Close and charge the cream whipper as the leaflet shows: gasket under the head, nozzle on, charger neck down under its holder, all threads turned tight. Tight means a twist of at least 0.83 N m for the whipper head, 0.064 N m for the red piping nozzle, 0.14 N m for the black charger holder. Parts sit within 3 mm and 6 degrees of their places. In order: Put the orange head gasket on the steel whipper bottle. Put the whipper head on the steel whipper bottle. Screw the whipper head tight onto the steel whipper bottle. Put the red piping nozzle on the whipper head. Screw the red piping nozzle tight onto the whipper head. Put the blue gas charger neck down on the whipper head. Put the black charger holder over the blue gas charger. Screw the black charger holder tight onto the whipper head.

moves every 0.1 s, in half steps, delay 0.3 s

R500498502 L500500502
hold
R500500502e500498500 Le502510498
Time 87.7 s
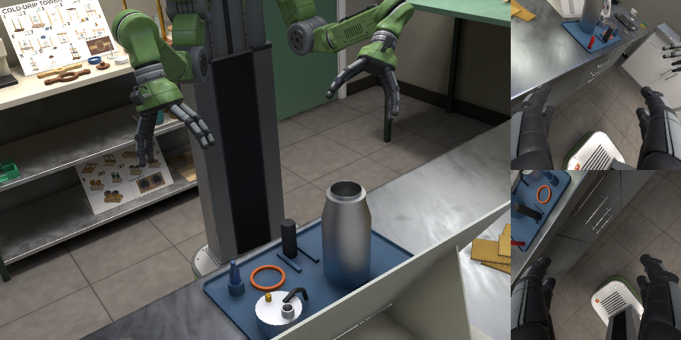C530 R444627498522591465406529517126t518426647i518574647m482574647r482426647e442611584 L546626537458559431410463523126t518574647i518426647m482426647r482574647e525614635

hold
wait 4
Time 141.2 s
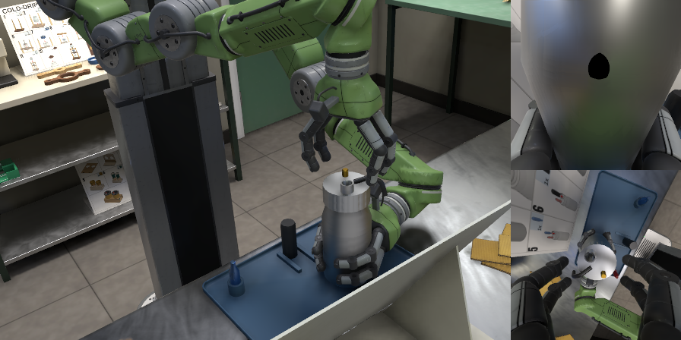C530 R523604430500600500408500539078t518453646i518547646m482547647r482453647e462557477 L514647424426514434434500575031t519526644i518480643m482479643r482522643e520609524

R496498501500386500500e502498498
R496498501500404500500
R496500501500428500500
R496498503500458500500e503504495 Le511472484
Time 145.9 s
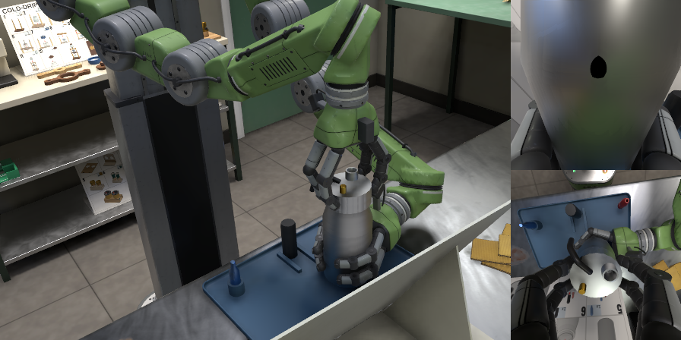C530 R522615430500600500595500530056t519464646i518536646m482537646r482463646e464578475 L514647424425513435434499575031t519526644i518479643m482479644r482522644e521608524

R496500501500560498500 Li501520496m501530488r501470489
R494500501498542498500 Li501520496m501530488r501470489
R494498501500532500500 Li501520496m501530488r501470489
R494498501500526500500 Li501521495m501530488r501470489
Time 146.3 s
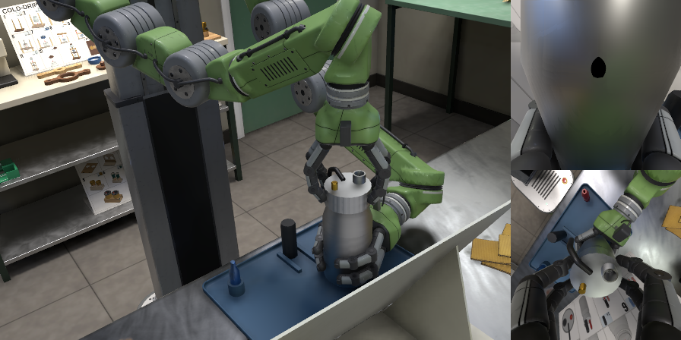C530 R523615431500600500595500470056t519464646i518536646m482537646r482463646e465578475 L514647424425514435434499575031t519526644i518479643m482479644r482522643e521608524

R496498501500524498500i501461486m501460487r501540487 Li501521495m501530488r501470489
R494498501498526498500i501461486m501460487r501540487 Li501521495m501530488r501470489
R494498501498524500500i501461486m501460487r501540487 Li501521495m501530488r501470489
R496498501500520500500i501461486m501460487r501540487 Li501521495m501530488r501470489
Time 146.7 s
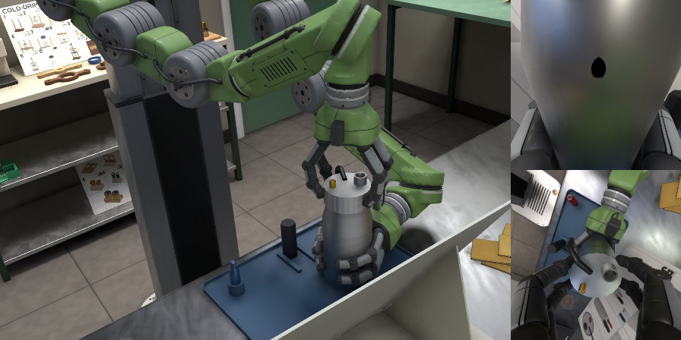C530 R522615431500600501587500451056t519464646i518536646m482537646r482463646e464578475 L514647424426514435434499575031t519526644i518479643m482479644r482522643e520609524

R496498499500516500500i501461486m501460487r501539487 Li501521495m501530488r501470489
Ri501462487m501460487r501540487 Li501521495m501530488r501470489
Ri501462487m501460487r501540487 Li501521495m501530488r501470489
Ri501462487m502460487r502540487 Li501521495m501530488r501470489
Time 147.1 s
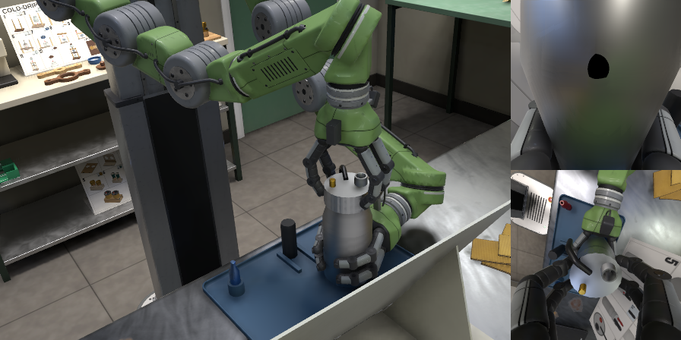C530 R523615431500600501581501441056t518463646i518535646m482537646r482463646e465578475 L514647424424513437436499577031t519526643i518479643m482479644r482522643e522607523

R492500502498508498500i502462487m502460487r502540487 Li501521495m501530488r501470489
Ri502462487m502460487r502540487 Li501521495m501530488r501470489
Ri502462487m502460487r502540487 Li501521495m501530488r501470489
Ri502462487m502460487r502540487 Li501521495m501530488r501470489
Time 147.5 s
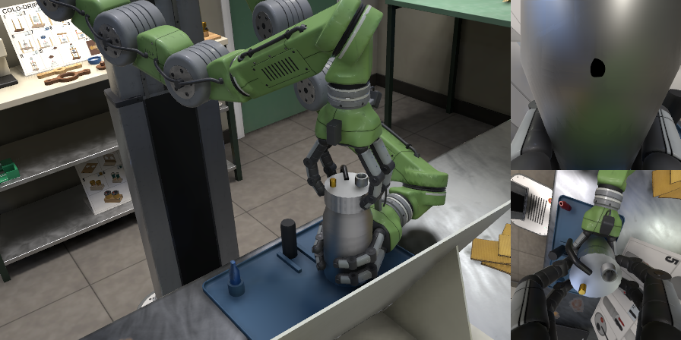C530 R523615431500600501580501441056t518463646i518535646m482537646r482463646e465578475 L514647424423513437437499577031t518526643i518479643m482479644r482522643e522606522

Ri502462487m502460487r502540487 Li501521495m501530488r501470489
R492498500498510498500i502462487m502460487r502540487 Li501521495m501530488r501470489
R492498500498512498500i502462487m502460487r502540487 Li501521495m501530488r501470489
R492498500500514498500i502462487m502460487r502540487 Li501521495m501530488r501470489
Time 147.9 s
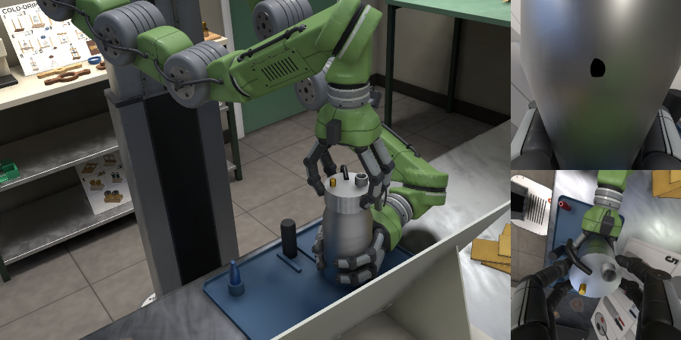C530 R523615431500600501580501441056t518463646i518535646m482537646r482463646e465578475 L514647424423513437437499577031t518526643i518479643m482479644r482522643e522606522

Ri502462487m502460487r502540487 Li501521495m501530488r501470489
Ri502462487m502460487r502540487 Li501521495m501530488r501470489
Ri502462487m502460487r502540487 Li501521495m501530488r501470489
Ri502462487m502460487r502540487 Li501520495m501530488r501470489
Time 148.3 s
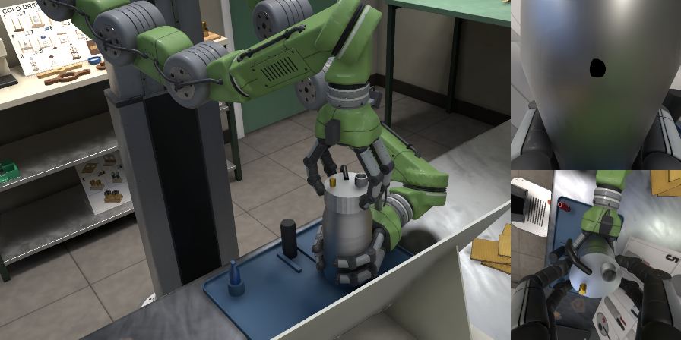C530 R523615431500600501579501438056t518463646i518535646m482537646r482463646e465578475 L514647424423513438437499578031t518526643i518479643m482479644r482522643e522606521

R495496503500500500500i502462487m502460487r502540487 Li501520495m501530488r501470489
Ri502462487m502460487r502540487 Li501520495m501530488r501470489
Ri502462486m502460487r502540487 Li501520496m501530488r501470489
Ri502462486m502460487r502540487 Li501520496m501530488r501470489
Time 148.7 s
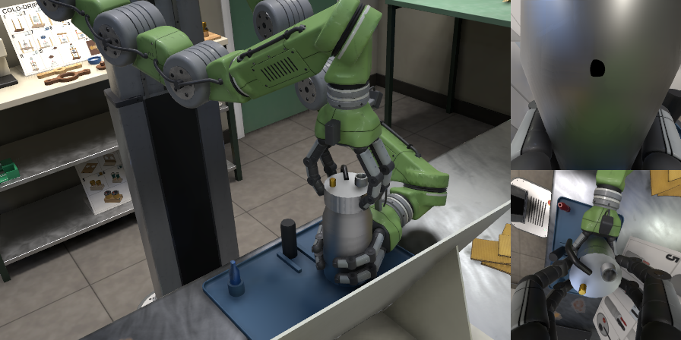C530 R523615431499600502580501440056t518463646i518535646m482537646r482463646e465577475 L514647424423513438437498578031t518526643i518479643m482479644r482522643e522606521

R495496503500500500500i502462486m502460487r502540487 Li501520496m501530488r501470489
Ri502462487m502460487r502540487 Li501521495m501530488r501470489
Ri502462486m502460487r502540487 Li501521495m501530488r501470489
Ri502462486m502460487r502540487 Li501521495m501530488r501470489
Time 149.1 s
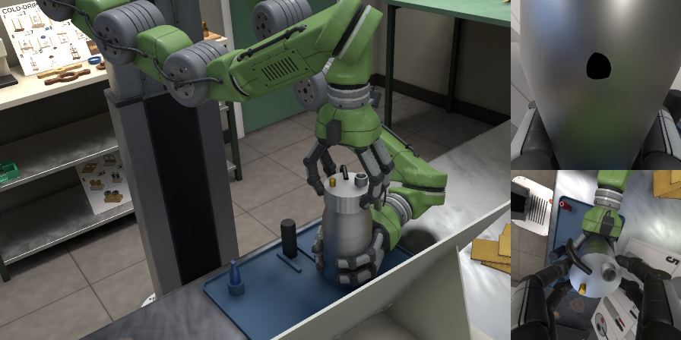C530 R523615431499600502581502442056t519463646i518536646m482537646r482463646e465577475 L514647424423513437436499577031t518526643i518479643m482479644r482522643e522607522

Rt499527493i502463488m502462488r502538488 Li501521495m501530488r501470489
Rt500513498i501481497m501481497r501519497 Li501521495m501530488r501470489
Rt501500500i500500501m500500501r500500501 Li501521495m501530488r501470489
Rt500499500i500501500m500501500r500499500 Li501520495m501530488r501470489
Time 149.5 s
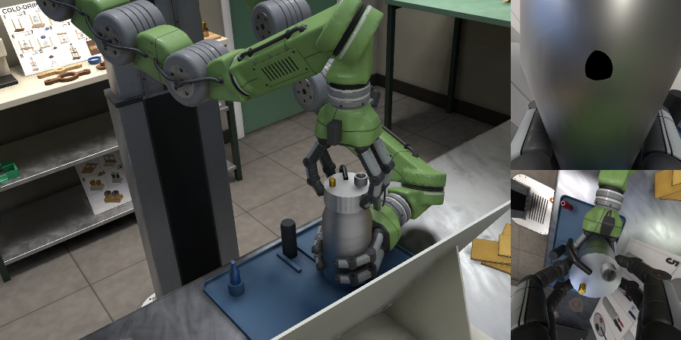C530 R523615431499600502582502442056t518463646i518535646m482537646r482462646e465577475 L514647424424513436436499577031t518526643i518479643m482479644r482522643e521607523

R495498503t500499500i500502500m500502500r500499500 Li501520495m501530488r501470489
Rt500499500i500502500m500502500r500499500 Li501520495m501530488r501470489
Rt500498500i500503500m500503500r500498500 Li501519496m501530488r501470489
Rt500493500i500509500m500508500r500493500 Li501519496m501530488r501470489
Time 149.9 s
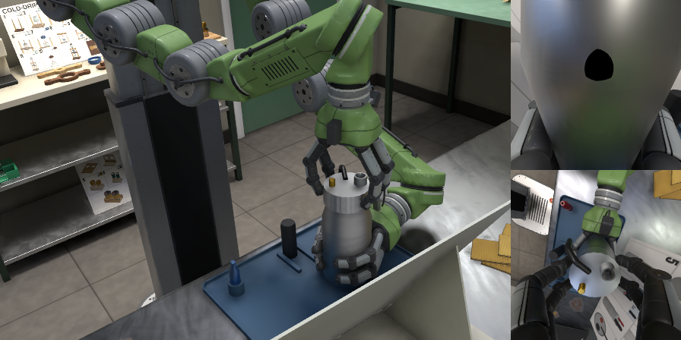C530 R523615431499600501581502441062t519460646i518537647m482539647r482459647e465577475 L514647424425513435435499576030t518526643i518480643m482479644r482522643e521608524

Rt500492500m500507500r500492500 Li501519496m501530488r501470489
Rt500495500r500494500 Li501520496m501530488r501470489
Rt500499500r500499500 Li501520496m501530488r501470489
Li501520495m501530488r501470489
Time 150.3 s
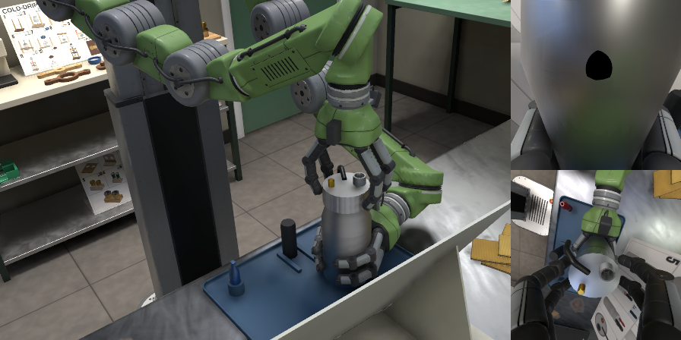C530 R523615431499600502581502441075t519454647i518544647m482545647r482454647e465577475 L514647424426513434434500575031t518526643i518479643m482479643r482522643e520609524

Li501521495m501530488r501470489
Li501521495m501530488r501470489
Li501520496m501530488r501470489
Li501520496m501530488r501470489
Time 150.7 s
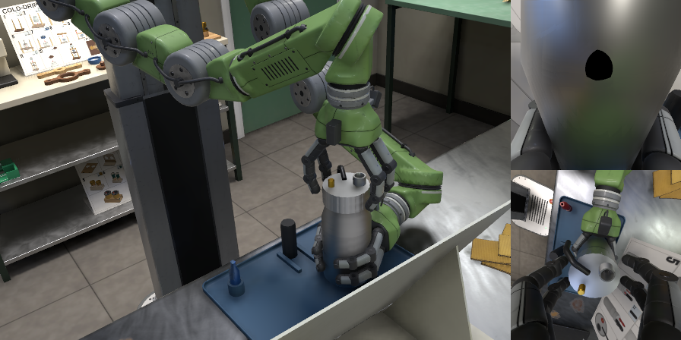C530 R523615431499600502581502441078t519452647i518546647m482547647r482452647e465577475 L514647424426513434434500575031t518526643i518479643m482479643r482522643e520609524

Li501520495m501530488r501470489
Li501521495m501530488r501470489
R495496503 Li501521495m501530488r501470489
Li501520496m501530488r501470489
Li501520496m501530488r501470489
R495498503 Li501520495m501530488r501470489
Li501521495m501530488r501470489
R495496503 Li501521495m501530488r501470489
R494490501500502500500 Li501520495m501530488r501470489
R492484500498504498500 Li501520495m501530488r501470489
R492478500498504498500 Li501520496m501530488r501470489
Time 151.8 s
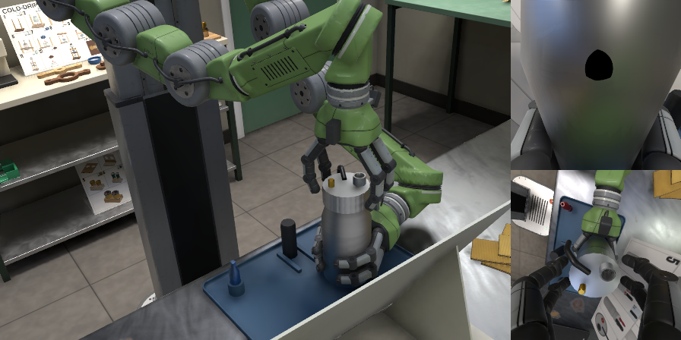C530 R522615431499600502581502441078t519452647i518546647m482547647r482452647e465577475 L514647424426513434434500575031t518526643i518479643m482479643r482522643e520609524

R492478502498504498500 Li501519496m501530488r501470489
R495476503500506500500 Li501519496m501530488r501470489
R495476505500502500500t500504500i500497500m500497500r500503500 Li501520495m501530488r501470489
R497468515500486500500t500510500i500491500m500491500r500508500 Li501520495m501530488r501470489
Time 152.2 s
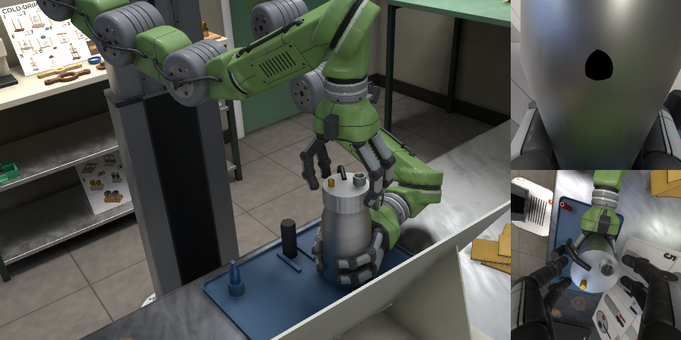C530 R522612430500600501579500439078t519452647i518546647m482547647r482452647e465576474 L514647424426513434434500575031t518526643i518479643m482479643r482522643e520609524

R497464527498466500500t500512500i500488500m500488500r500511500 Li501520495m501530488r501470489
R500470543500442500500t500512500i500488500m500488500r500512500e491462528 Li501520496m501530488r501470489e503498495
R502484553500426500500t500512500i500488500m500488500r500512500e489462535 Li501519496m501530488r501470489e504498497
R504492560500414500500t500512500i500488500m500488500r500512500e485462540 Li501519496m501530488r501470489e501498496
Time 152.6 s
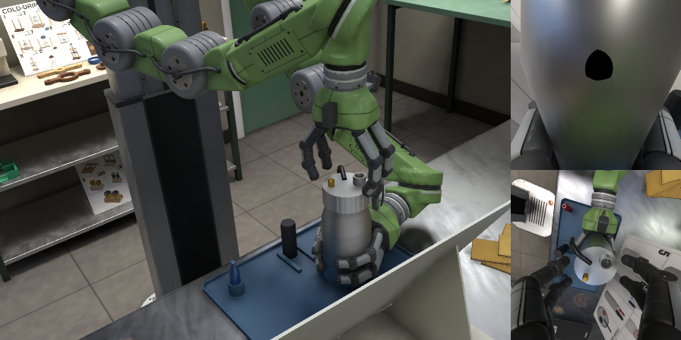C530 R522606432500600500582500443067t519459647i518542647m482542647r482457647e464571476 L514647424426513434434500575030t518526643i518480643m482479643r482522643e520609525

R505496564500408500500t500510500i500489500m500489500r500512500e487476539 Li501520495m501530488r501470489
R507500566500406500500t500505499i500493498m500493498r500508498e491484538 Li501520495m501530488r501470489e505492493
R506504562500406502500t500514496i500480494m500480494r500520494 Li501520495m501530488r501470489
R505510558500406502500t500502500i500498500m500497500r500503500 Li501520496m501530488r501470489
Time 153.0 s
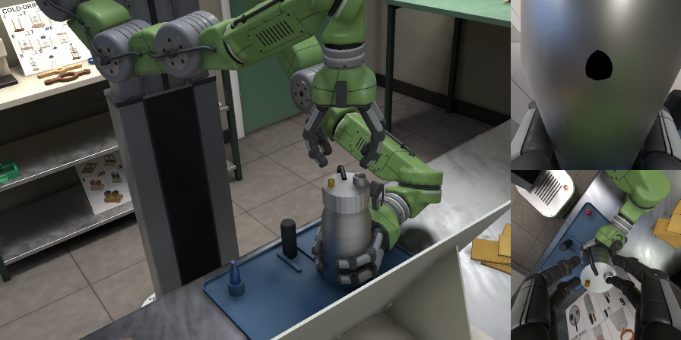C530 R523604443500600500600500494038t519474647i518527647m482528647r482471647e461565485 L514647424426513434434500575031t518526643i518479643m482479643r482522643e520609524

R504514552500406500500t500507498i500490497m500489497r500511497 Li501519496m501530488r502470489
R502526542500406500500t500494502i500508503m500508503r500493503 Li501519496m501530488r502470489
R501536535500406502500 Li501520495m501530488r502470489
R500544529500406502500e498528513 Li501520495m501530488r502470489
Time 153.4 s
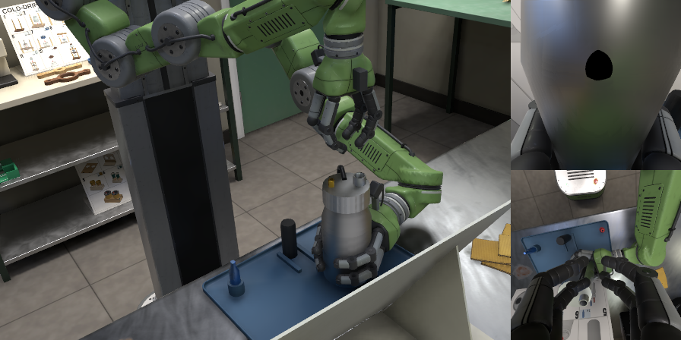C530 R525606455500600500582500557017t519483645i518516644m482515644r482484645e459564492 L514647424426513434434500575031t518526643i518479643m482479643r482522643e520609524

R501548524500408500500 Li501520495m501530488r502470489
R500550522500408500500 Li501519496m501530488r502470489
R500548522500406500500e496530511 Li501519496m501530488r502470489
R499550525500406500500e496532511 Li501519496m502530488r502470489e505490493
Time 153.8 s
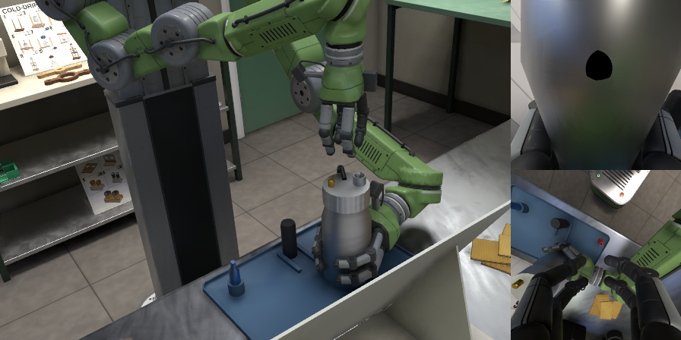C530 R526614462500600500528500596027t519478646i518521646m482521646r482479647e458569496 L514647424426513434434500575030t518526643i518480643m482479643r482522643e520610525

R498550523500410500500 Li501520496m502530488r502470489
R500548520500418500500 Li501520496m502530488r502470489
R499550516500430500500 Li501520495m502530488r502470489
R498542513500448498500 Li501521495m502530488r502470489
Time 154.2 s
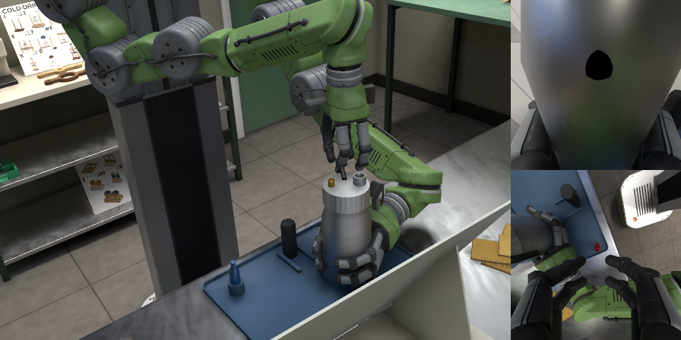C530 R526624466500600500463500593028t519478646i518522646m482522647r482478647e457574498 L514647424426514434434500575031t518526643i518479643m482479643r482522643e520609524

R498536509500468498500 Li501521495m502530488r502470489
R499524504500484500500e500520500 Li501520496m502530488r502470489
R498514502e504520497 Li501520496m502530488r502470489e503496495
R498504500e502512498 Li501520495m502530488r502470489
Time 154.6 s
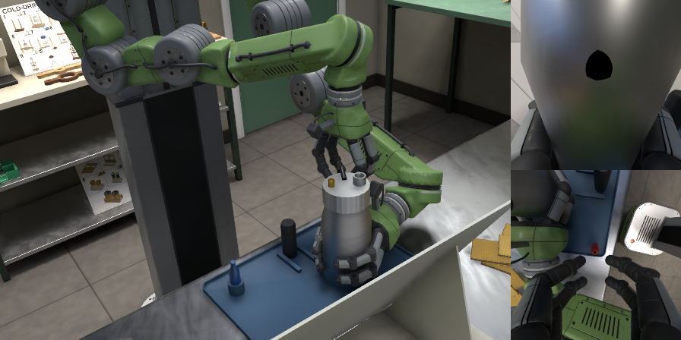C530 R527634469500600500426500567028t519478646i518522646m482522647r482478647e456578500 L514647424426513434434500575031t518526643i518479643m482479643r482522643e520609524

Li501521495m502530488r502470489
R496500501 Li501521495m502530488r502470489
Li501520496m502530488r502470489
Li501520496m502530488r502470489
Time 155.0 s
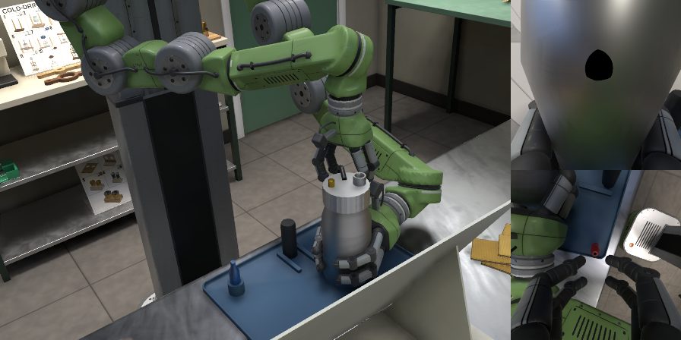C530 R527637470500600500423500564028t519478646i518522646m482522647r482478647e456581500 L514647424426513434434500575031t518526643i518479643m482479643r482522643e520609524

Li501520495m502530488r502470489
R498498500 Li501521495m502530488r502470489
R500500498 Li501521495m502530488r502470489
Li501520496m502530488r502470489
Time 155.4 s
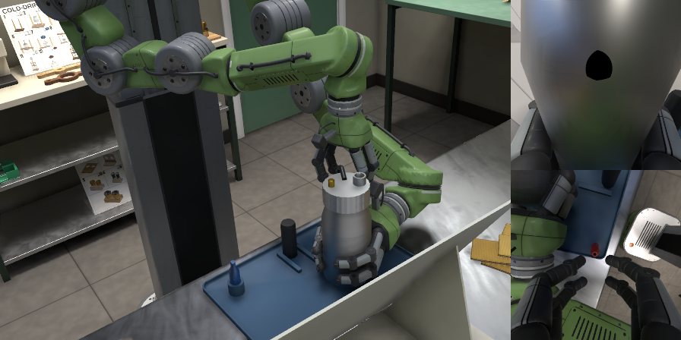C530 R527637470500600500423500564028t519478646i518522646m482522647r482478647e456581500 L514647424426513434434500575031t518526643i518479644m482479643r482522643e520609524

Li501520496m502530488r502470489
Li501520495m502530488r502470489
Li501521495m502530488r502470489
R496498503500496498500 Li501521495m502530488r502470489
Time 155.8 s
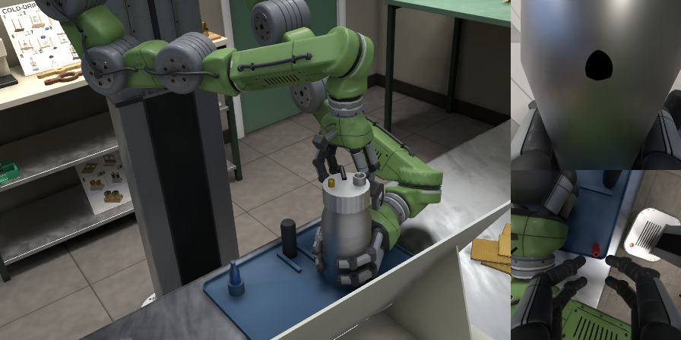C530 R527637469500600500423500564028t519478646i518522646m482522647r482478647e456581500 L514647424426513434434500575031t518526643i518479643m482479643r482522643e520609524

R495498503500490498500 Li501520496m502530488r502470489
R495500503500482500500 Li501520496m502530488r502470489
R494504501500476500500 Li501520495m502530488r502470489
R494514501500476500500 Li501521495m502530488r502470489
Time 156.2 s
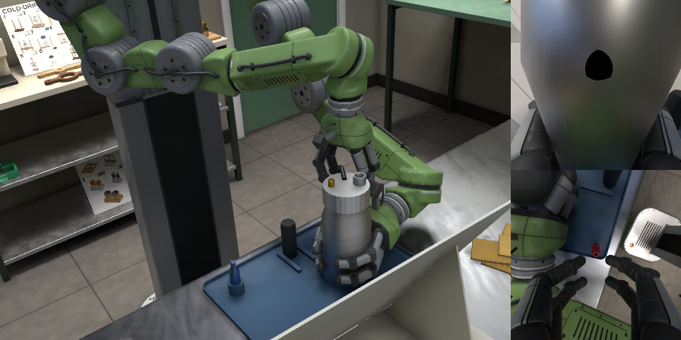C530 R527637469500600500422500563028t519478646i518522646m482522647r482478647e456581500 L514647424426513434434500575031t518526643i518479643m482479643r482522643e520609524

R495524503500482500500 Li501521495m502530488r502470489
R495534503500490500500 Li501520496m502530488r502470489
R496538503 Li501520496m502530488r502470489
R496536501 Li501520495m502530488r502470489
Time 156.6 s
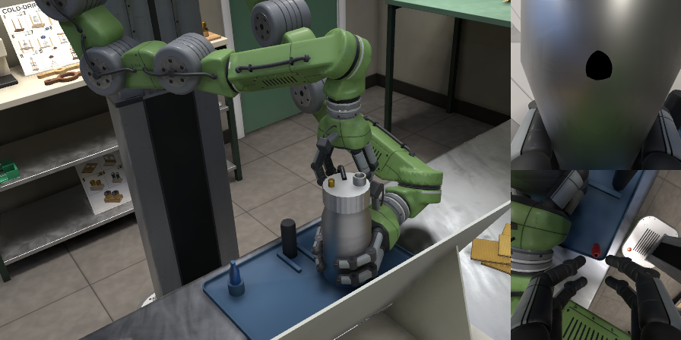C530 R526639470500600500413500550028t519478646i518522646m482522647r482478647e455582500 L514647424426513434434500575031t518526643i518479643m482479643r482522643e520609524

R498528500m500499500r500501500 Li501521495m502530488r502470489
R496520501t500505500i500495500m500495500r500505500 Li501521495m502530488r502470489
R498512500 Li501520496m502530488r502470489
Rm500495500r500505500 Li501520496m502530488r502470489
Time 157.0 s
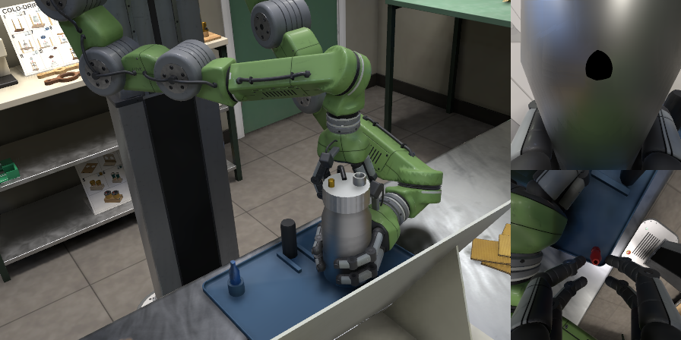C530 R526646470500600500412500548028t519478646i518522646m482522647r482478647e455586500 L514647424426513434434500575031t518526643i518479643m482479643r482522643e520609524

Rt500505500i500495500m500495500r500506500 Li501520495m502530488r502470489
R496498501i500495500m500495500r500505500 Li501521495m502530488r502470489
R496500501t500505500i500495500m500495500r500506500 Li501521495m502530488r502470489
Rt500499500i500500499m500495500r500506500 Li501520496m502530488r502470489
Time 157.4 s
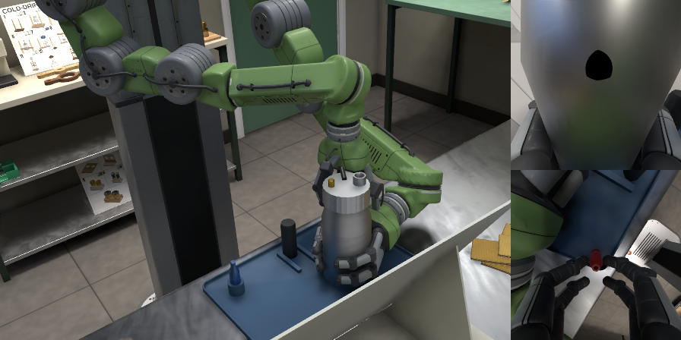C530 R526649470500600500412500548018t519483646i518517646m482517647r482483647e455586500 L514647424426513434434500575031t518526643i518479644m482479643r482522643e520609524

Rt500499500m500495500r500506500 Li501520496m502530488r502470489
Rm500495500r500506500 Li501520495m502530488r502470489
Rm500495500r500505500 Li501521495m502530488r502470489
Rt500501499m500499499r500502499 Li501521495m502530488r502470489
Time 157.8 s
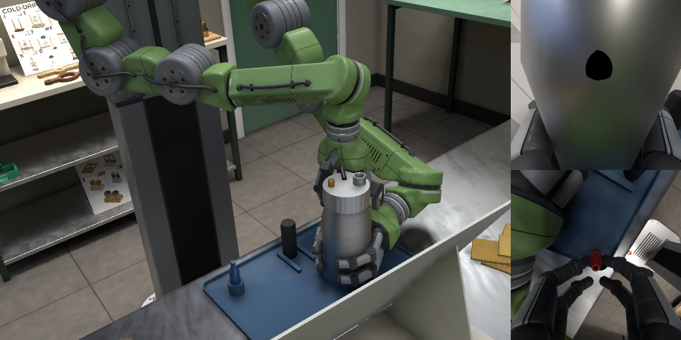C530 R526649470500600500412500548015t519485647i518516647m482511647r482490647e455587500 L514647424426513434434500575031t518526643i518479643m482479643r482522643e520609524

Rt500508497i500491497m500491495r500509495 Li501520496m502530488r502470489
Rt500513495i500483494m500484491r500517491 Li501520496m502530488r502470489
Rt500515493i500479491m500479489r500521488 Li501520495m502530488r502470489
Rt500514494m500480490r500520489 Li501521495m502530488r502470489
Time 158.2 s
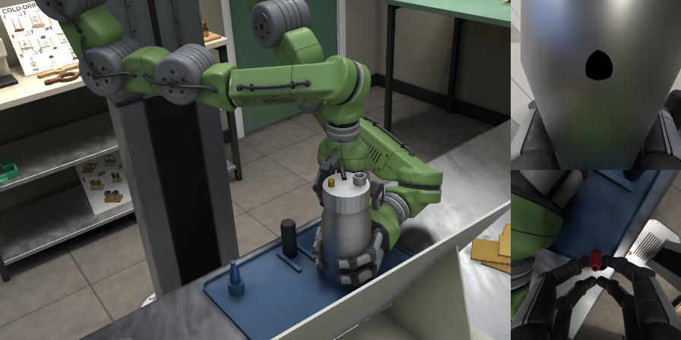C530 R526649470500600500412500548014t519486646i518515646m482507646r482494646e455587500 L514647424426513434434500575031t518526643i518479643m482479643r482522643e520609524

Li501521495m502530488r502470489
Li501520495m502530488r502470489
Li501520496m502530488r502470489
Li501520496m502530488r502470489
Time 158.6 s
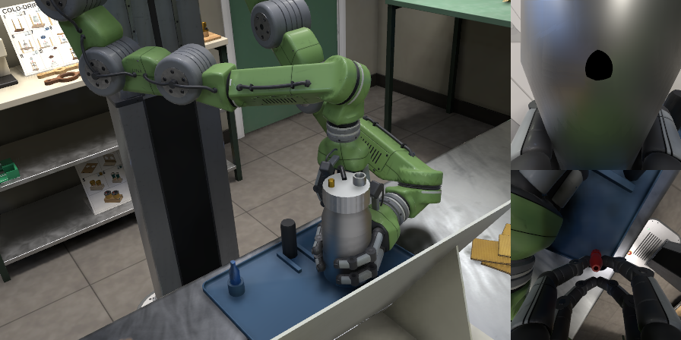C530 R526649470500600500412500548011t519487646i518514645m482506645r482496646e455587500 L514647424426513434434500575031t518526643i518479643m482479643r482522643e520609524

R498494500 Li501520496m502530488r502470489
R498486500500498500500 Li501521495m502530488r502470489
R496472501 Li501521495m502530488r502470489
R496454499500494500500 Li501521495m502530488r502470489
R495436495500486500500 Li501521495m502530488r502470489
R496418489500476500500 Li501521495m502530488r502470489
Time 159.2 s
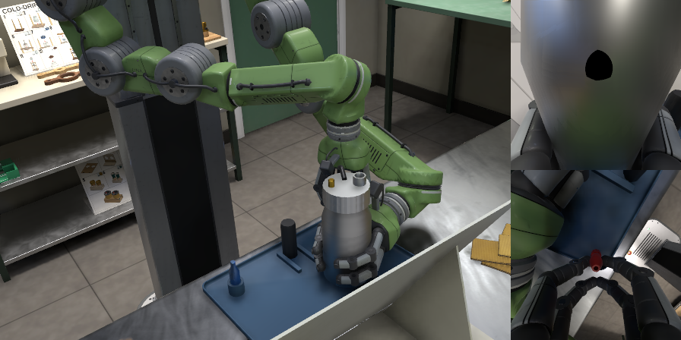C530 R526647470500600500412500547011t519487646i518514645m482506645r482496646e455585500 L514647424426513434434500575031t518526643i518479643m482479643r482522643e520609524

R495404483500464500500 Li501520495m502530488r502470489
R495394476500454500500e513444483 Li501520495m502530488r502470489
R495388474500446502500e516448478 Li501520495m502530488r502470489
R492386471500442502500e518444476 Li501520496m502530488r502470489
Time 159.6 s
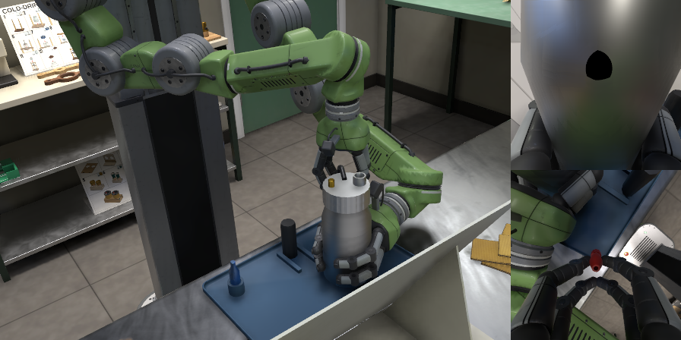C530 R526634468501600500407501536011t519487646i518514645m482506645r482496646e455577499 L514647424426513434434500575031t518526643i518479643m482479643r482522643e520609524

R492388471500440502500e518434476 Li501519496m502530488r502470489e503492495
R489400465500440500500e513438475 Li501519496m502530488r502470489
R484414458500436500500e509444472 Li501520495m502530488r502470489e502504498
R477438447500432500500e504458467 Li501520495m502530488r502470489
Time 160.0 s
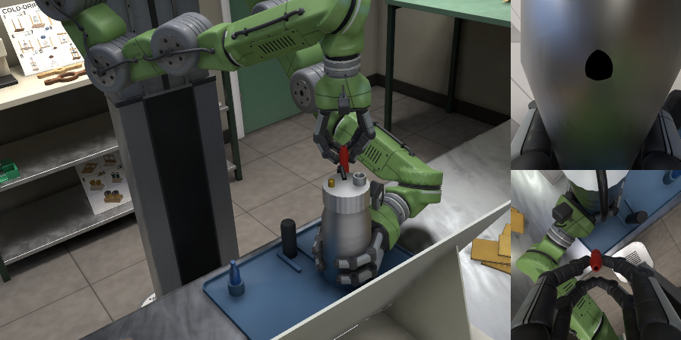C530 R525611462501600500400501498011t519487646i518514645m482506645r482496646e458566495 L514647424426513434434500575031t518526643i518479643m482479643r482522643e520608524

R469460437500430502500e497470464 Li501520495m502530488r502470489
R464480430498428502500e492482461 Li501520496m502530488r502470489
R459494425498428500500e488490460 Li501519496m502530488r502470489
R459500429500432500500e486496462 Li501519496m502530488r502470489
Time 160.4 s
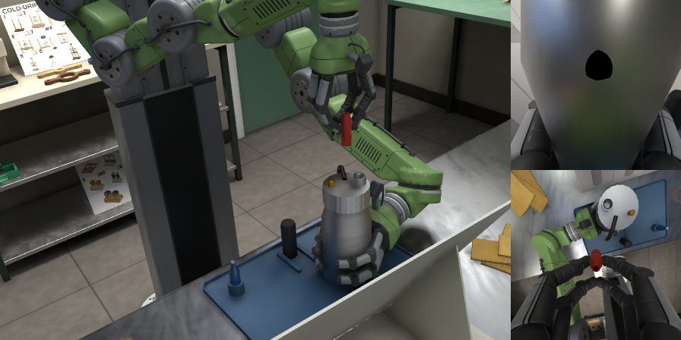C530 R522596453501600500411501454011t519487646i518514645m482506645r482496646e458557489 L514647424426514434434500575030t518526643i518480643m482479643r482522643e520609524

R465500438500442500500 Li501520495m502530488r502470489
R475500454498456500500 Li501520495m502530488r502470489
R482500471498470500500 Li501520495m502530488r502470489
R489500486500482498500 Li501519496m502530488r502470489
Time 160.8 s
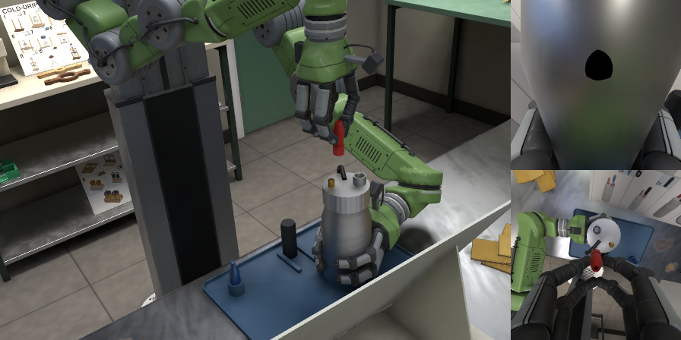C530 R515594438500600501443500418011t519487646i518514645m482506645r482496646e456554481 L514647424426513434434500575031t518526643i518479643m482479643r482522643e520609524

R493500495 Li501519496m502530488r502470489
Li501519496m502530488r502470489
Li501520496m502530488r502470489
Li501520496m502530488r502470489
